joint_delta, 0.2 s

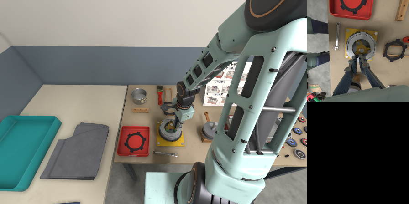R joints 17 24 21 137 -22 22 -88, 355 15 122, 0 0 -100, 93 36 0, 9. Torso joints 401. Base. Camera -3 136 752, 63 1 -77, 2 -100 0

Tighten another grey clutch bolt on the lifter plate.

R446491439505566492686497 B500500500
